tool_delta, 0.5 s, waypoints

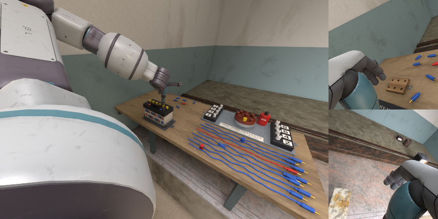R 678 138 -72, 0 100 0, 94 0 33, 119, tips 21 -14 152, 30 130 154, 6 130 155. L -14 321 697, -2 95 31, 9 31 -95, 84, tips 22 -6 153, 34 -111 155, 9 -110 155. Base. Head 70 31. Camera 497, 0 52 86, 100 0 0

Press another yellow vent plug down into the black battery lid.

R495497500500501500500t500500500 L499509526500500500501t499501501i500500500m500500500 B500500500
